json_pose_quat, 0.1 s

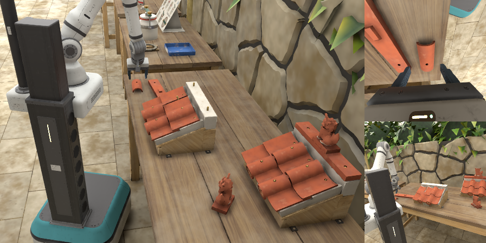R 355 -244 79, 38 12 -92, -33 94 -1, 78. Base. Camera -1342 -700 880, 84 10 -53, 14 -99 4
{"arm": {"position": [0.355, -0.244, 0.079], "rotation": [0.200, -0.165, 0.965, 0.027], "gripper": 0.078}, "base": [0.000, 0.000, 0.000]}

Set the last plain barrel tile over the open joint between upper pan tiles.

{"arm": {"position": [0.367, -0.237, 0.061], "rotation": [0.206, -0.153, 0.966, 0.033]}}
